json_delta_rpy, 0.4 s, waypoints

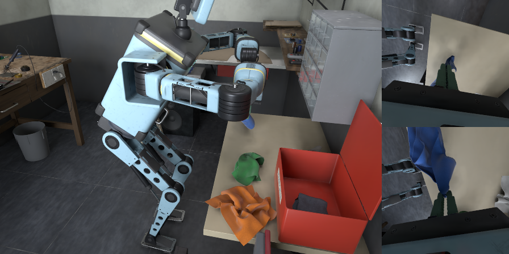R 422 -44 128, -1 12 -99, 100 0 -1, 9. L 404 148 127, 0 -9 -100, 100 0 0, 2. Base. Camera 430 -1146 672, -19 85 -49, 97 22 0

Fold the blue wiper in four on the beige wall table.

{"right": {"position": {"x": -25.2, "y": -5.1, "z": 60.7}, "rotation": {"roll": -1.5, "pitch": -0.1, "yaw": -3.9}, "grip": 0.00}, "left": {"position": {"x": -17.4, "y": 2.9, "z": 61.5}, "rotation": {"roll": 0.1, "pitch": 0.1, "yaw": 0.0}, "grip": 0.00}, "base": {"forward": 0.4, "left": 0.0, "turn_left": -0.1}}
